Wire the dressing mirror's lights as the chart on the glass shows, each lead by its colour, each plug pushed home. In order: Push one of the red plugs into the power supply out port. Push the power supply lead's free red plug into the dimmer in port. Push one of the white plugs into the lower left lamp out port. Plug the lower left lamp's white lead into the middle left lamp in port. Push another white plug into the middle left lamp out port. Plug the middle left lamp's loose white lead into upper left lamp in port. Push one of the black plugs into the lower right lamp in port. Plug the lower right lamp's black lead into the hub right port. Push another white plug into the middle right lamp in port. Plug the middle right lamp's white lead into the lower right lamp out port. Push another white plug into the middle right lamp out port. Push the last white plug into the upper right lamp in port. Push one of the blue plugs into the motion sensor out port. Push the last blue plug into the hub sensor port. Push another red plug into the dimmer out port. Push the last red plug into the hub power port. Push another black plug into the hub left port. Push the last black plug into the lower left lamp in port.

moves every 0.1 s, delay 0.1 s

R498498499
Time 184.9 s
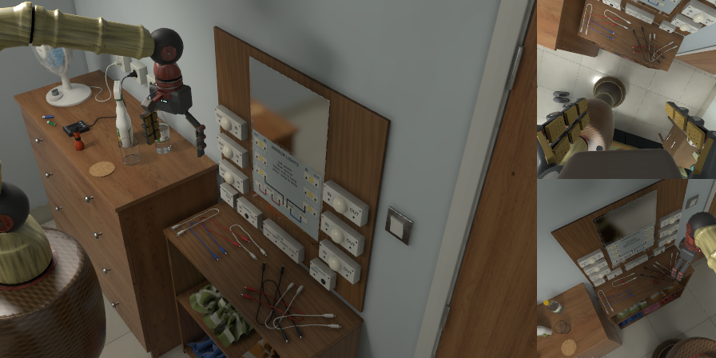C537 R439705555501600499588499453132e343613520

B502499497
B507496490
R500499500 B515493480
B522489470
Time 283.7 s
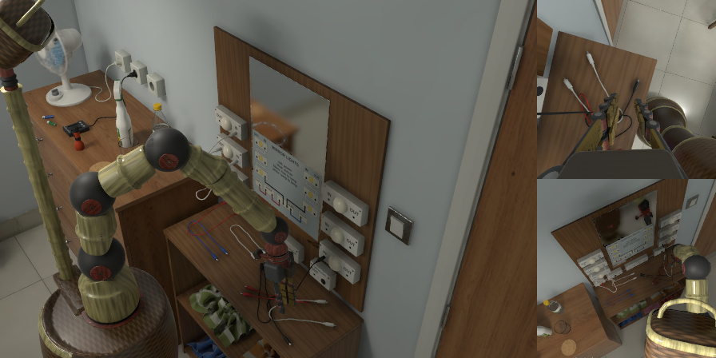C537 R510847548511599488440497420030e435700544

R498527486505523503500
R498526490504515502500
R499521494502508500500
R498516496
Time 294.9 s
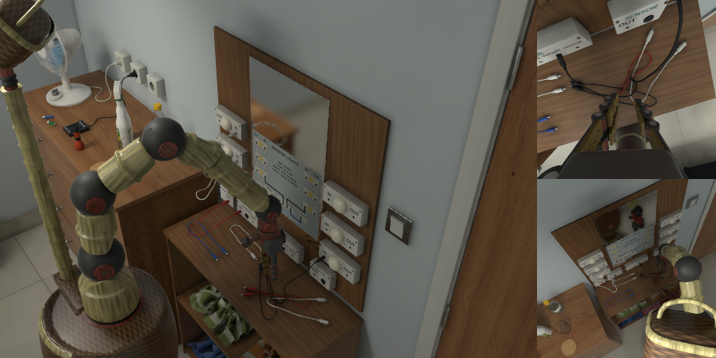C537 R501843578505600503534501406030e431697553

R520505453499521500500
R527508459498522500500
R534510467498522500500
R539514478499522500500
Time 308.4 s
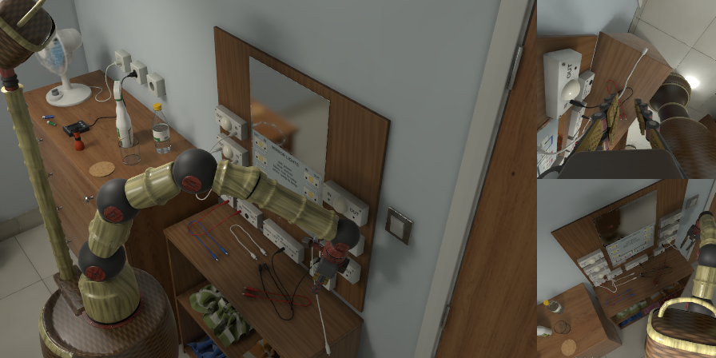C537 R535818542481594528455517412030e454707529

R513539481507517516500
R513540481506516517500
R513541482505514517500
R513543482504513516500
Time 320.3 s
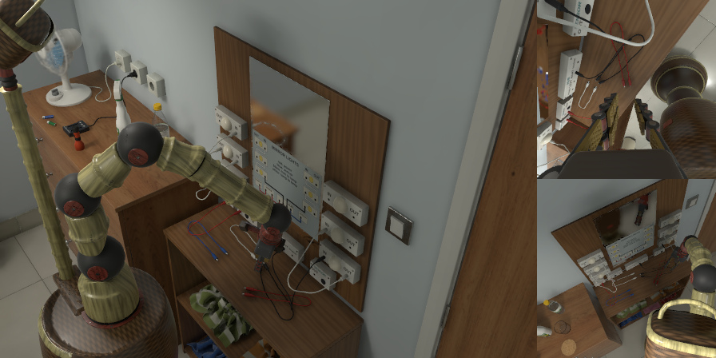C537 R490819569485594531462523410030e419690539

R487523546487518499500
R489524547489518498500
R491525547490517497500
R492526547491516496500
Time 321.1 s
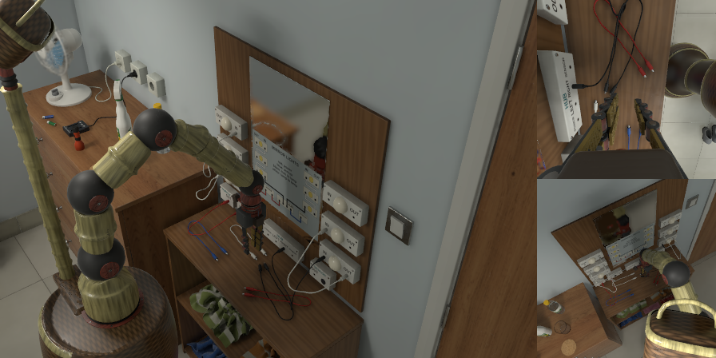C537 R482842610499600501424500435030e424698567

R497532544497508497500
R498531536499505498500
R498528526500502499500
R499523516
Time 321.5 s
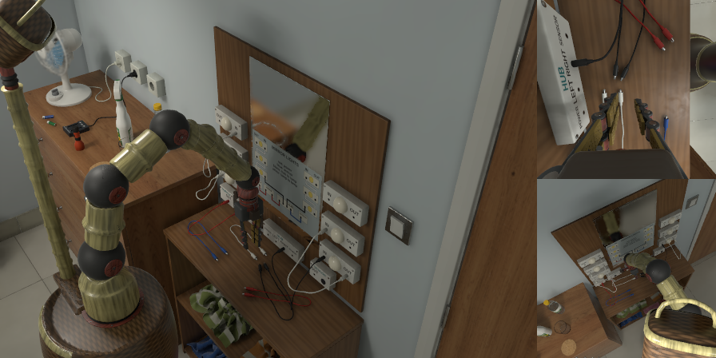C537 R481856630503600494417499444030e430710584

R501517507
R501510502
hold
hold
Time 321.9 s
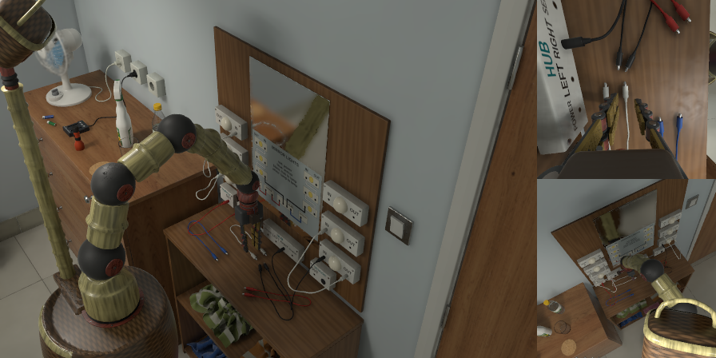C537 R481865635503600494417499445030e432716589

hold
hold
R500499498
R501499497
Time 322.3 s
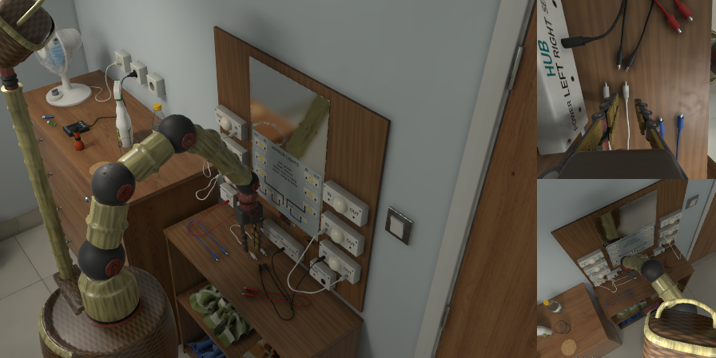C537 R481865635503600494417499445030e433716589

R501499497
hold
hold
R500500498500500500492
R500507498
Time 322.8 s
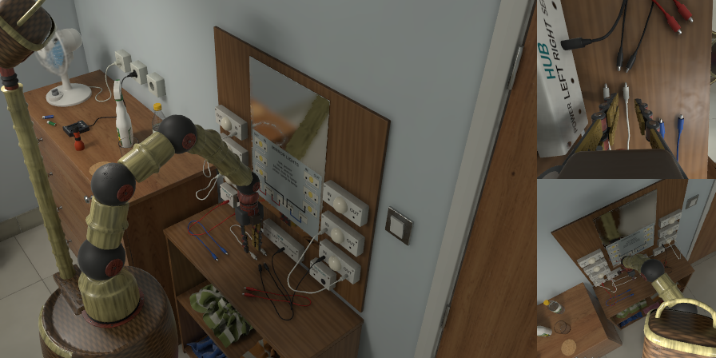C537 R482865635503600494417499445030e433716589

R500514499501500499500
R500516499
R501512498
R500506498500500500500
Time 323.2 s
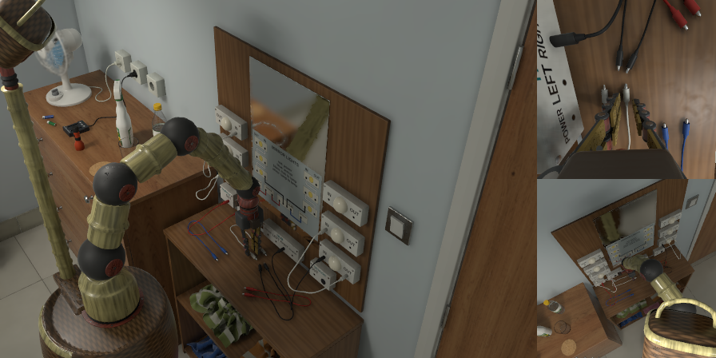C537 R482870635504600495417500445022e434720591

hold
hold
R500500499500500500478
hold
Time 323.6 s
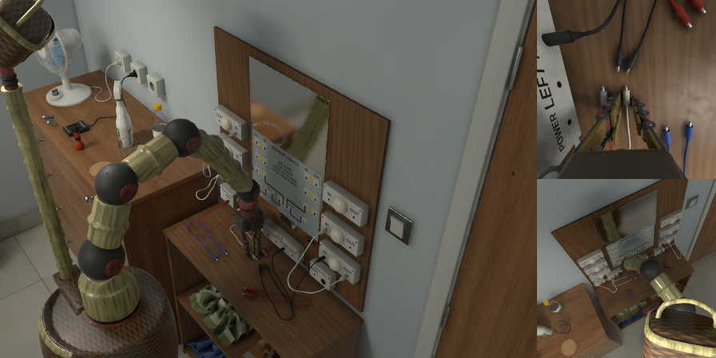C537 R482872634504600495417500445022e435721591

hold
hold
hold
hold
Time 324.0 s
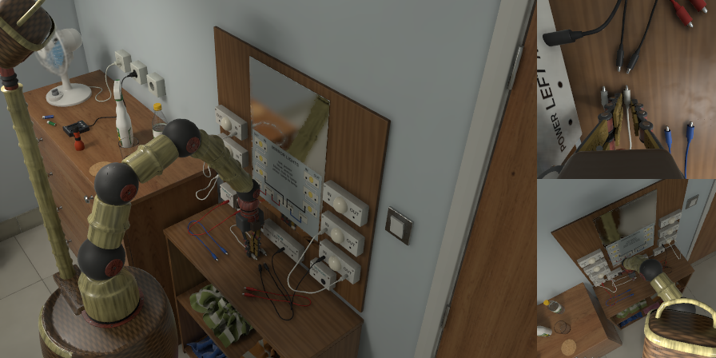C537 R482872635504600495416500445012e435721591

hold
hold
hold
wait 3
R499488498
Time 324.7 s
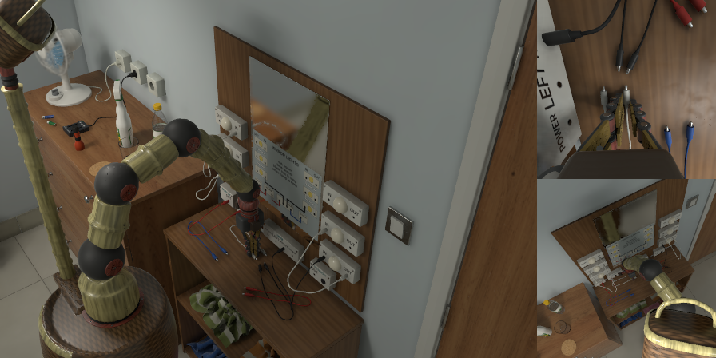C537 R482872635504600495416500445011e435721591

R500475497
R502458497
R503449494
R505442493
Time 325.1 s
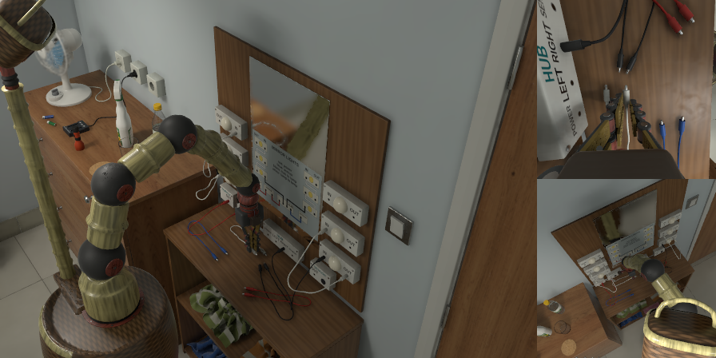C537 R482863634504600495417501445011e432715588

R506440492
R506438492
R505438492
R505438493
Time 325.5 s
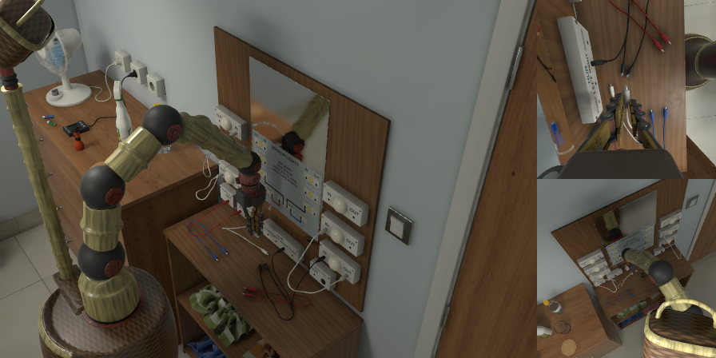C537 R484838631504600496416501445011e425701578

R504439493
R504438494
R504438495
R503438496500498501500
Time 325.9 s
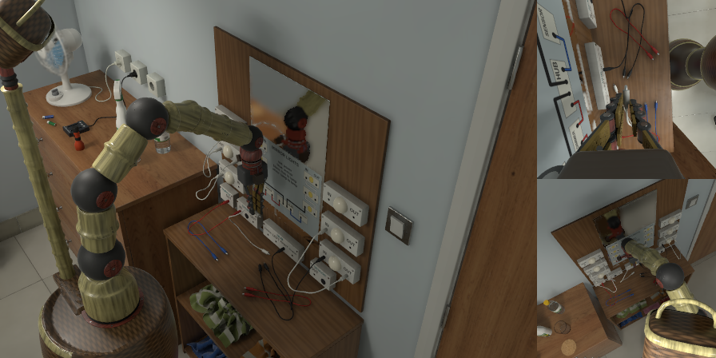C537 R486813628504600495416501445011e417691569

R502439496501496502500
R502441496504490503500
R502445495506483505500
R502452493509477506500
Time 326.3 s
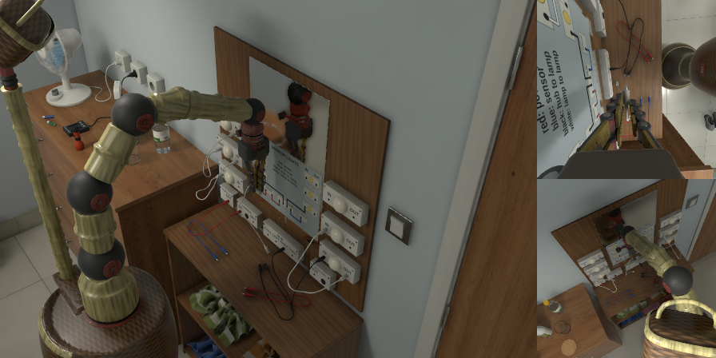C537 R487787627503600498421501439011e411684562

R503458491512473506500
R505464486513470505500
R507469480514469504500
R509475473515470503500
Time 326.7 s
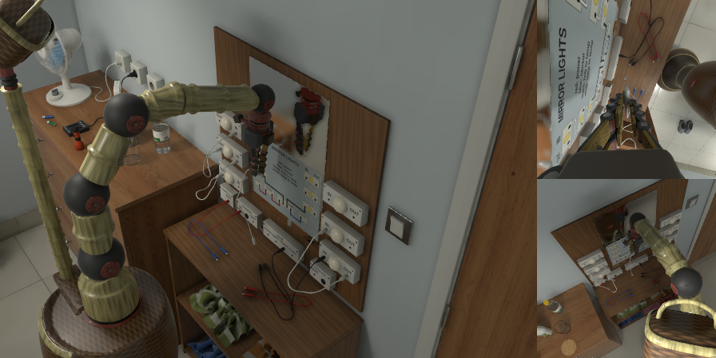C537 R488769623493599513450507414011e409681555

R510482468516471502500
R511488464516473500500
R512493461516474498500
R513498460517474497500
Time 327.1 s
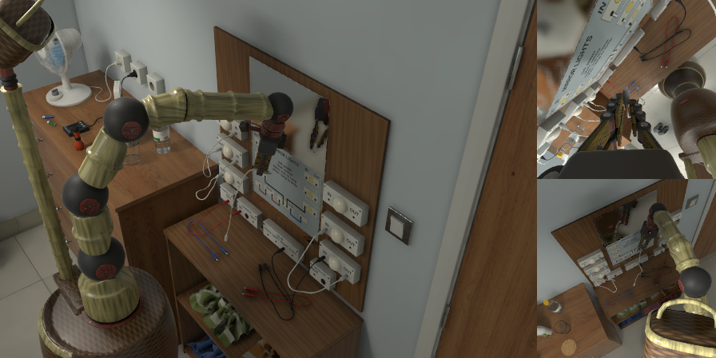C537 R492762611481594530489528405011e411680548

R514502461517475497500
R515507462517476496500
R515512464518476494500
R516520466517479494500
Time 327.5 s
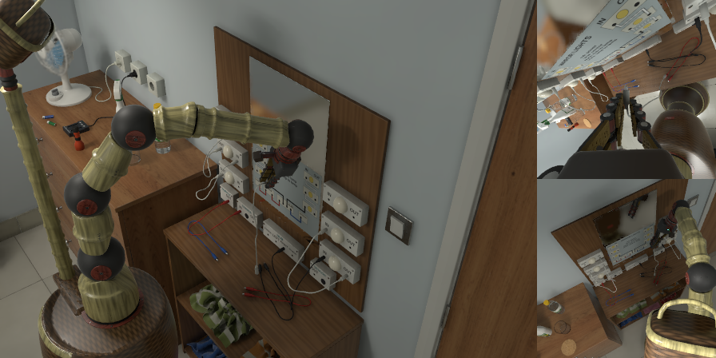C537 R498763594471585544525551418011e418682542

R519527468515483495500
R525533470509489496500
R531537471504495498500
R535535471
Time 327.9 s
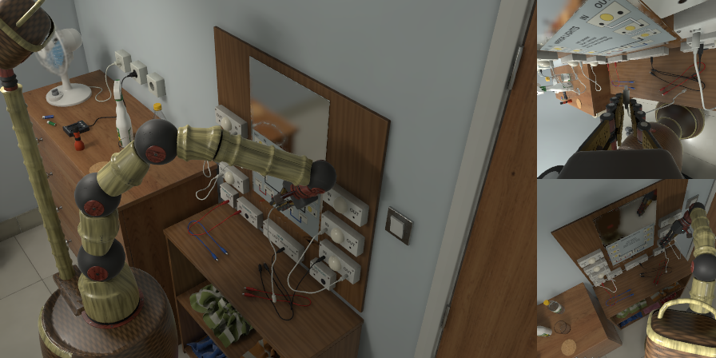C537 R507774580464576554548564440011e432690537

R538531470
R541526469
R542523469
R542519472
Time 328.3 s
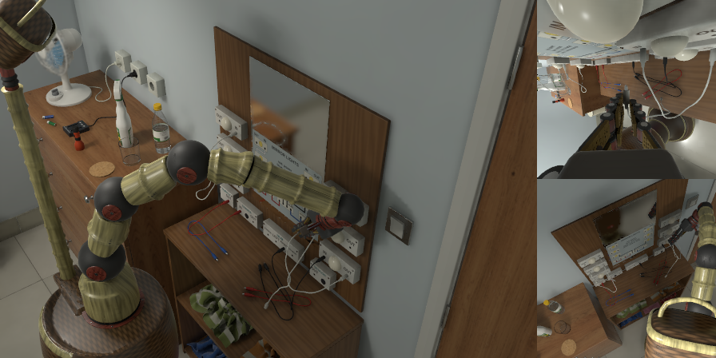C537 R524788566463576554548565442011e451702532

R540516475
R536512482
R531508489
R523504497
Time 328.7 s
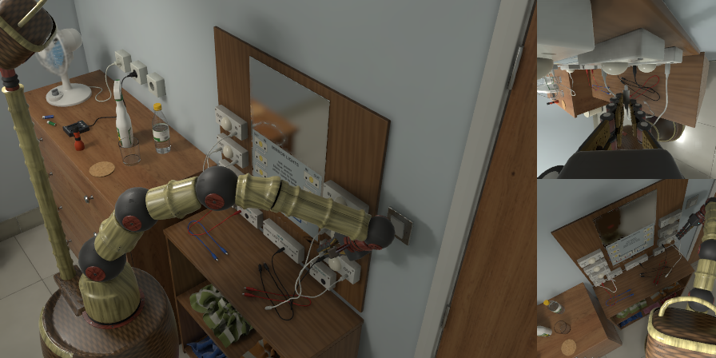C537 R542796555463576554548565441011e466716527

R516501503
R507499504
R501498502
Re504501500
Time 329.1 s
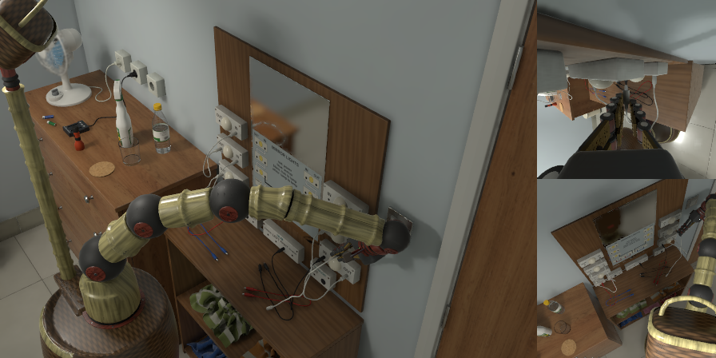C537 R550798554464576554548565441011e472724526

hold
hold
hold
hold
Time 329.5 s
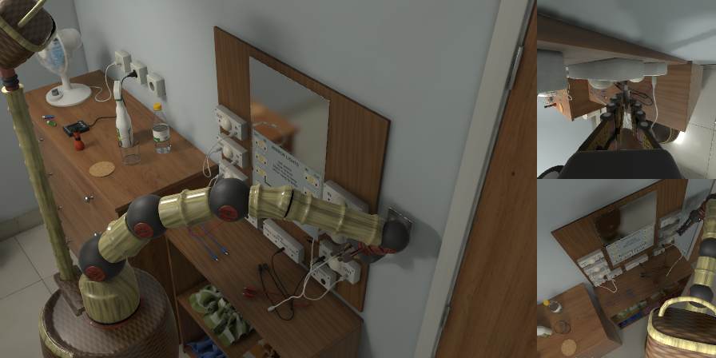C537 R550798554464576554548564441011e472723526

R497497502
R496497503
R497497502
hold
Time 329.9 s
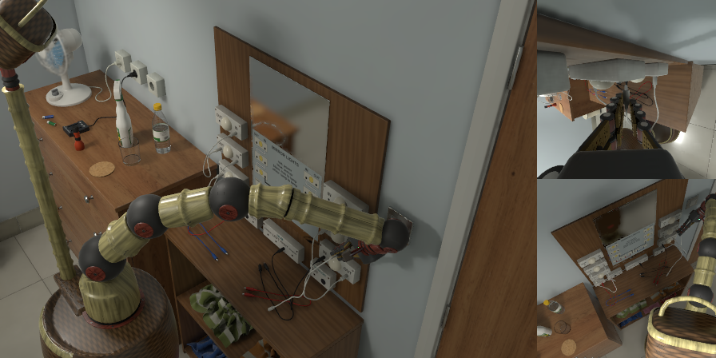C537 R550798555464576554548564441011e472723526

hold
hold
hold
R499498501
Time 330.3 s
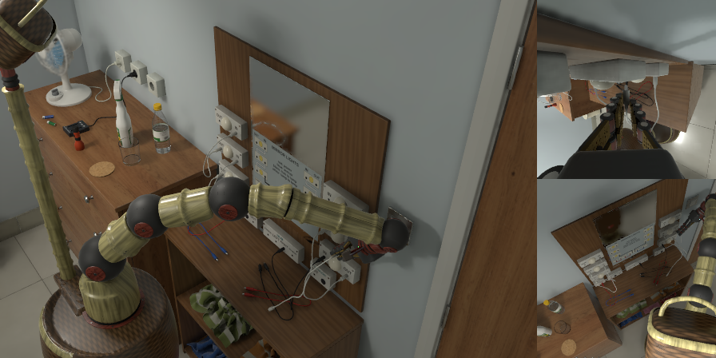C537 R550797555464576554548564441011e472723526

R501499501500499499500
R502499502
R501499502
R501498502
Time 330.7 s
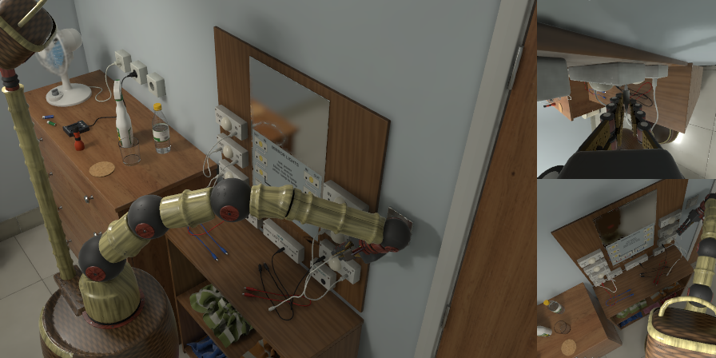C537 R551798555464577553549564441011e473724527

R501498502
R502498503
R502498504
R502498504
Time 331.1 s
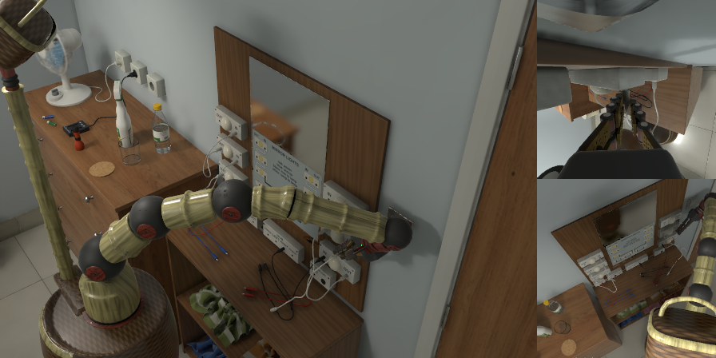C537 R552798556464577553549564441011e474725527

R503498505
R504498506501500499500
R504498506
R505498507
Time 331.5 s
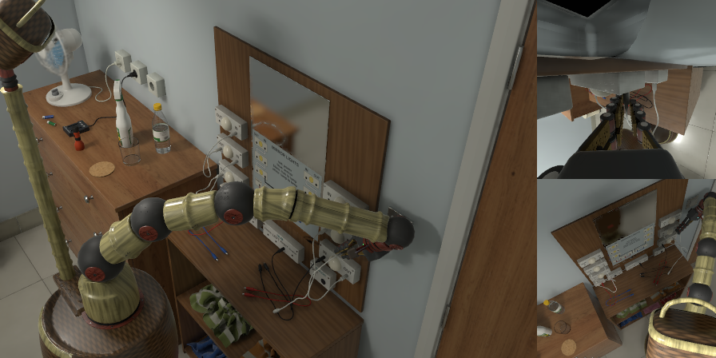C537 R553798557463576553549564442011e476727528

hold
hold
hold
hold
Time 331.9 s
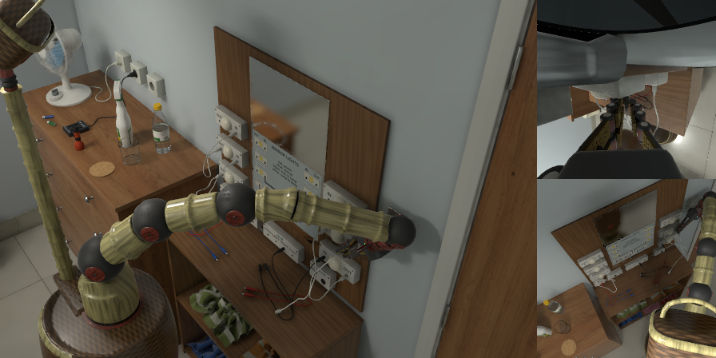C537 R554798558463576553549564442011e477728528

hold
hold
R500497502
R499498500500500499500
R498498500
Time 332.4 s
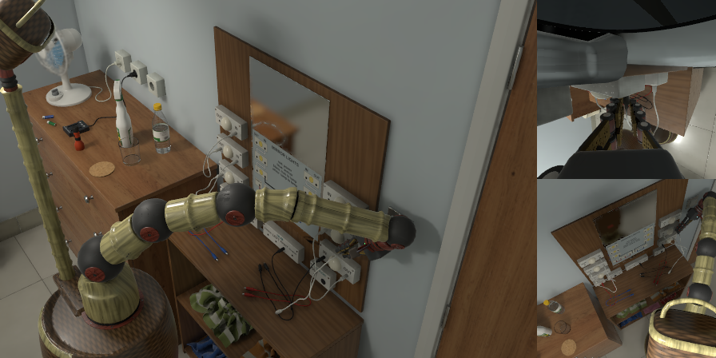C537 R554798558463576553549564442011e477728528

R497498499500500500513
hold
hold
hold
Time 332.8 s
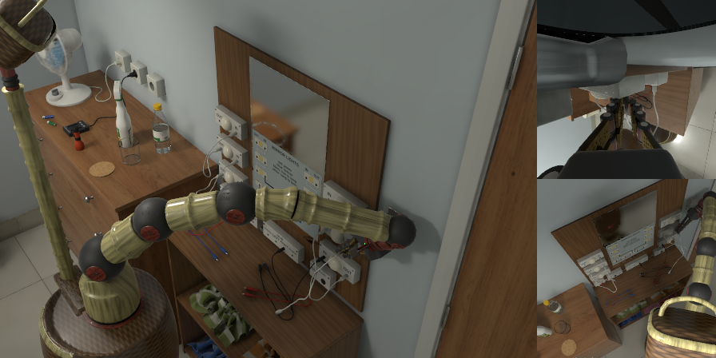C537 R554798558463576553550564442011e476728528

hold
hold
R498496499
R496489492
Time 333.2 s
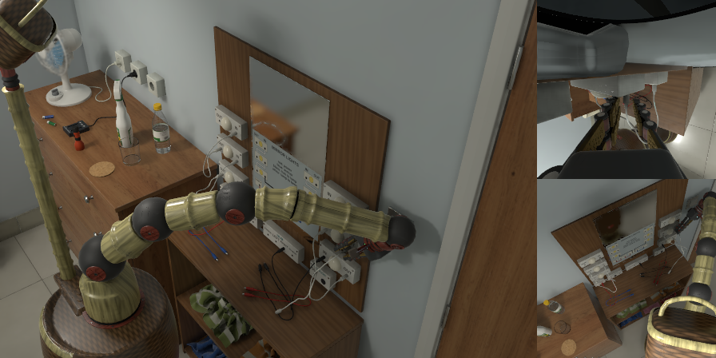C537 R554798557463576553550564442024e476727528

R492481483500499498500
R477479479499496494500
R462483482498491489506
R455491490496485482500
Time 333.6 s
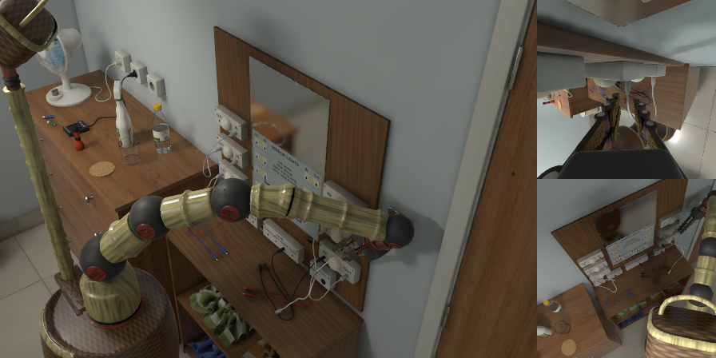C537 R550793551465578552553562443024e471720526

R457499496494480478500
R462507500493477477500
R467511501491475477500
R469514501490474478500
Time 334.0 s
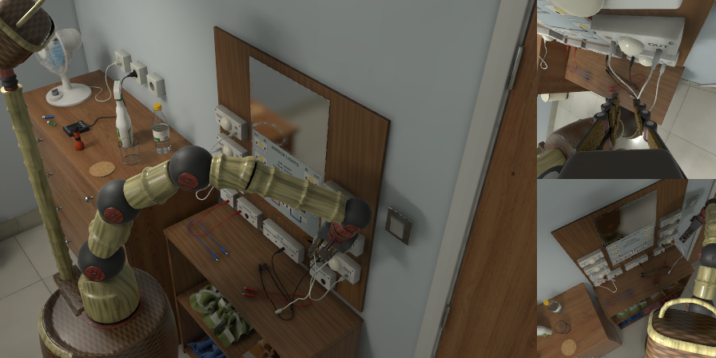C537 R532792549478590538582538458027e448699530

R470515503488473480500
R472519505487472481500
R475523507486472483500
R478527508485473485500
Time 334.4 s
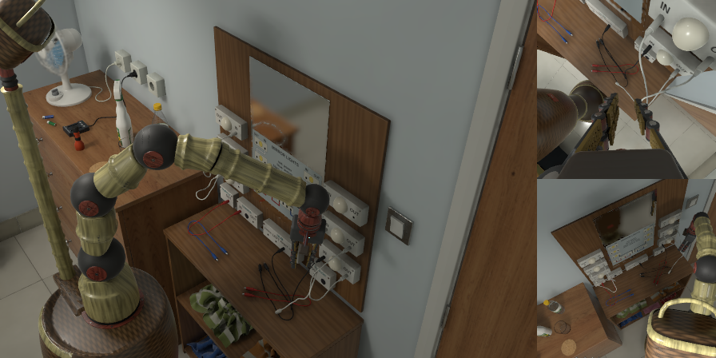C537 R520800550496598517600505492030e427690536

R481530509484474486500
R483533510484475488500
R483535511483476490500
R485538512483477492500
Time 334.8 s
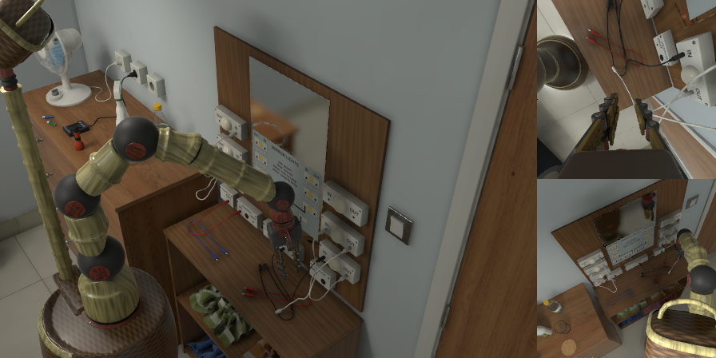C537 R512814554514599496594488533030e417688541

R487540512483479493500
R488543513484481494500
R488546513485483495500
R490548512488487497500
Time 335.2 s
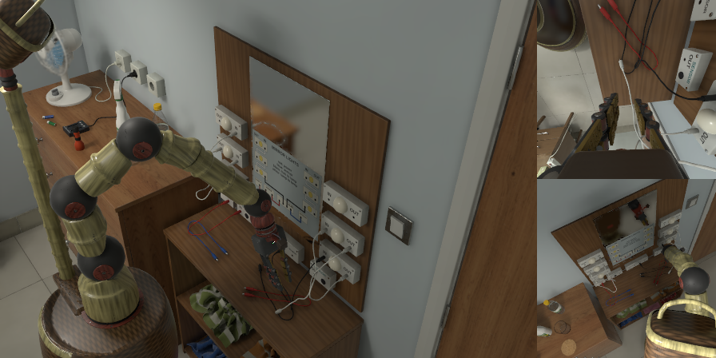C537 R507832560528593478577491564030e418694549

R493548510491491498500
R496543506494495498500
R498537503
R500527500500500499500
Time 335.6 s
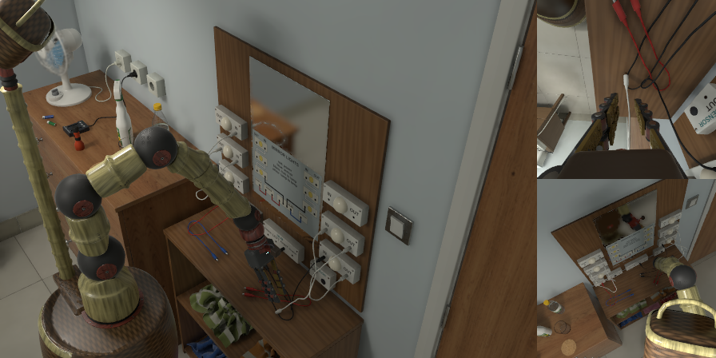C537 R504852565535589470566500576030e425707557

R502518498
R502508497
hold
hold
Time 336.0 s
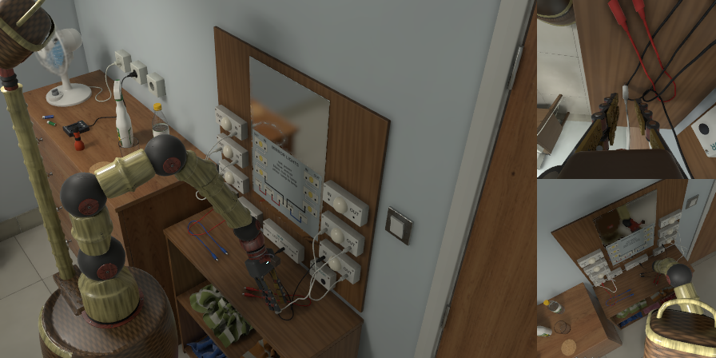C537 R505862565536588469565500576030e429713560

hold
hold
hold
R500499499
R501499498
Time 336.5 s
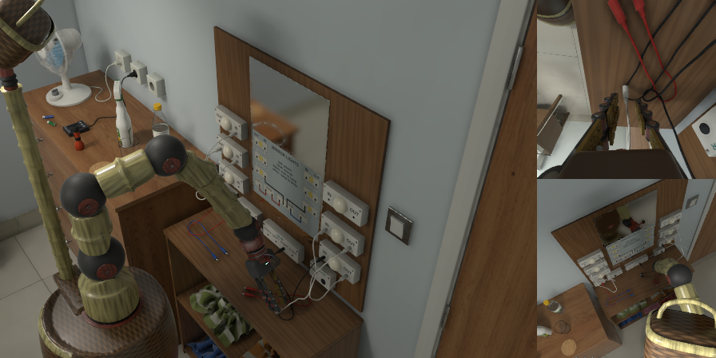C537 R505862565536588469565500576030e429713559

hold
hold
hold
R500505498499498499492
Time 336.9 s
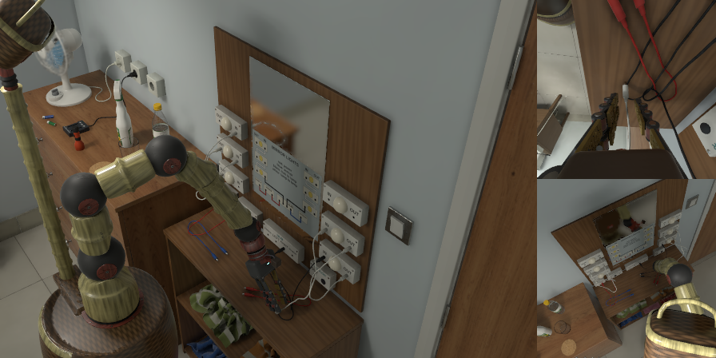C537 R505862564536588469566500576030e429714559

R502511496497497497500
R503513495
R503510496
R502505497
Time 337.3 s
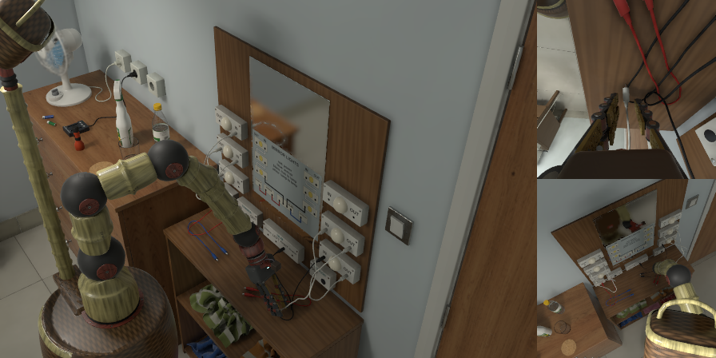C537 R507866563539586468564500577030e430718560

hold
hold
R498498499500500500478
hold
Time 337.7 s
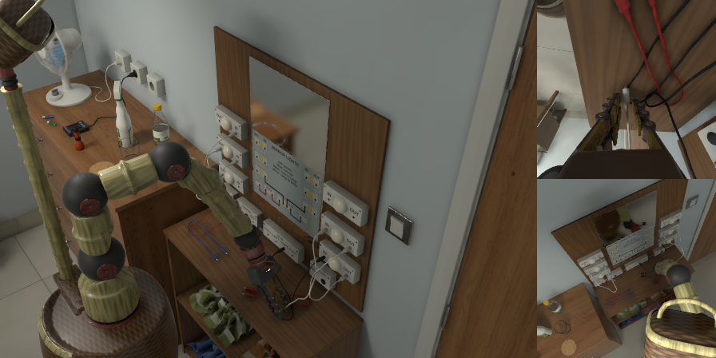C537 R507867563539586468564500577019e431719560

hold
R500499500
hold
hold
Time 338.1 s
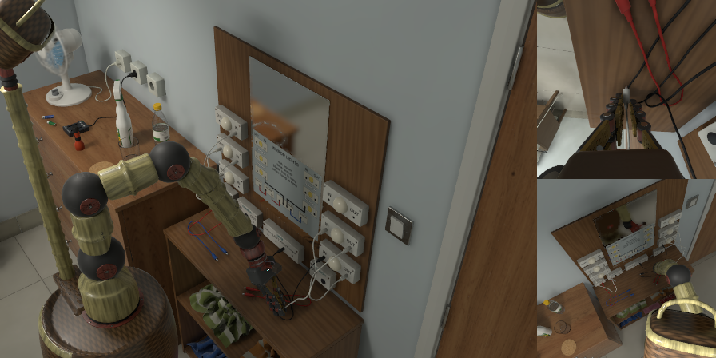C537 R507867563539587468564500577011e431719560

hold
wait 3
R498488500
R497476500
R493461501
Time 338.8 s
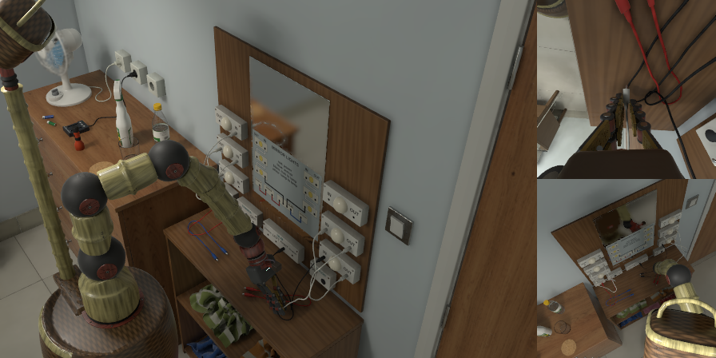C537 R507864563539586468563500577010e430718560

R490452502
R489445503
R488442503501502500500
R489442502504505499500
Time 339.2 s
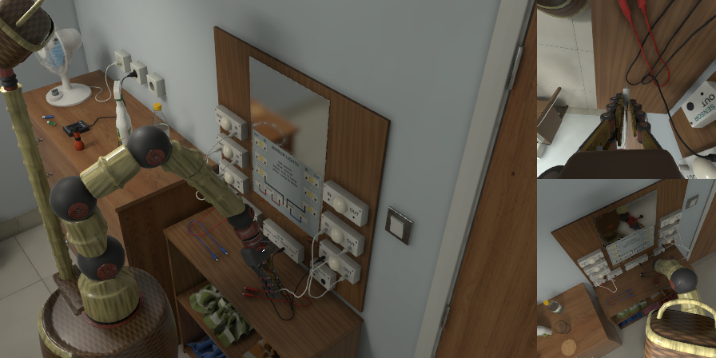C537 R502844564540586469563499577010e420704556

R491444502507509498500
R493448501511514497500
R496451501514518495500
R498454501517520495500
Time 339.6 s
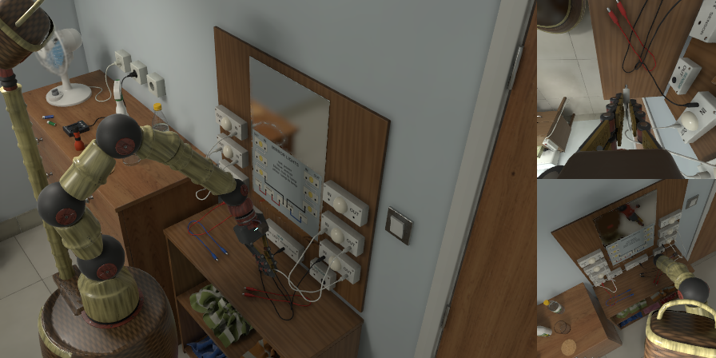C537 R499821565540588474574486566010e405691548

R500456501518522495500
R502457500519523496500
R505458500519523496500
R507459500520524497500
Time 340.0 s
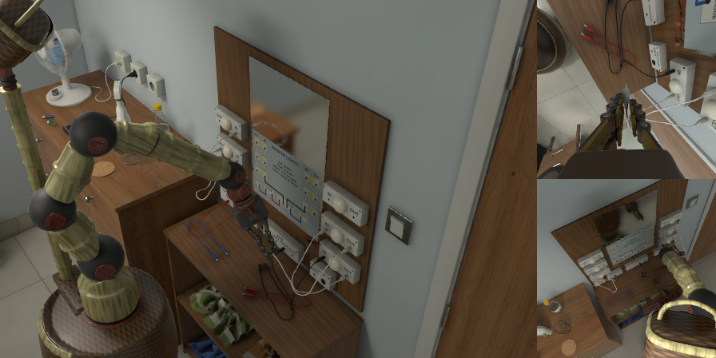C537 R499803566540591486588466532010e393685540

R509461501520524498500
R512462501520524499500
R514465501520525500500
R517468503521526501500
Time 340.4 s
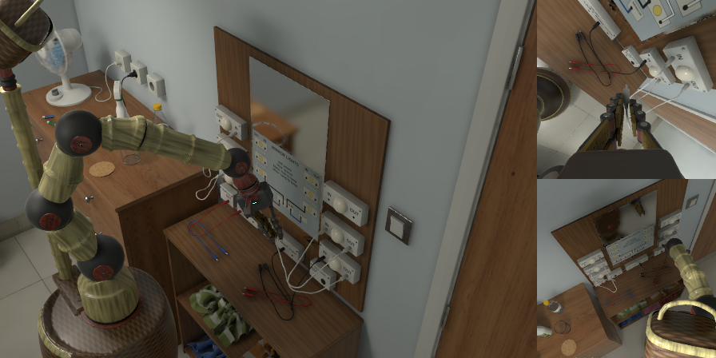C537 R503787566540592499591460488010e386682537

R519471504521526502500
R523474505521526502500
R525479507521525503500
R529482509519522504500
